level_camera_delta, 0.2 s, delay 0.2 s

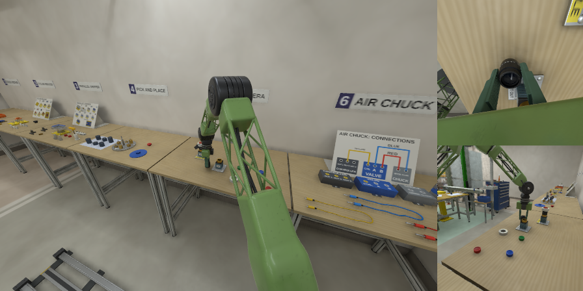R -79 603 856, 0 100 0, 12 0 99, 38. Base. Camera 639, 0 46 89, 100 0 0

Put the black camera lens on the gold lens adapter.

R514453500500431500490 B500500500
